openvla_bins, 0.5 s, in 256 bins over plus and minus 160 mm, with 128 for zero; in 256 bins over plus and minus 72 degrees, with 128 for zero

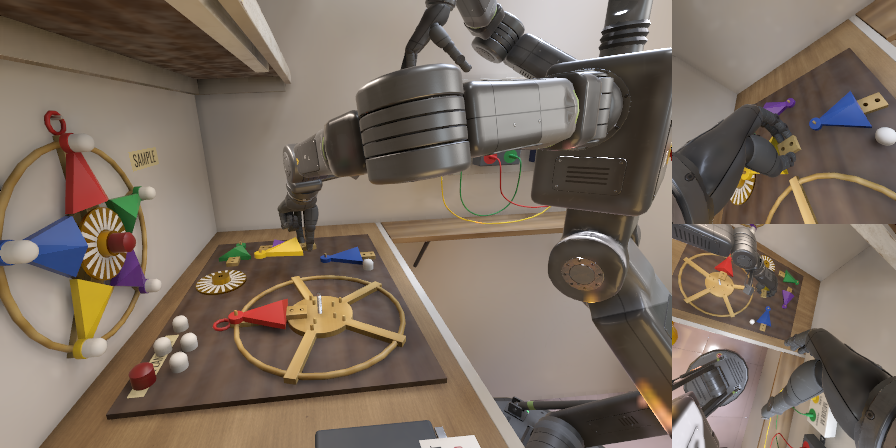R 212 -298 683, 44 87 21, -87 35 35, 96, tips 15 -12 123, 21 106 124, 4 106 125, -13 107 122, -28 104 102. L -66 42 742, 4 95 31, 32 29 -90, 21, tips 16 -30 124, 24 -66 125, 7 -66 125, -10 -42 57, -22 -41 52. Base. Camera 1211, -4 -95 -31

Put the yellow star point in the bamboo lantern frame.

128 128 128 128 128 128 255 128 128 128 128 128 128 128 128 128 128 128 128 128 128 128 136 128 100 127 93 117 15 128 128 128 128 128 128 128 128 128 128 128 128 128 127 127 128 128 128
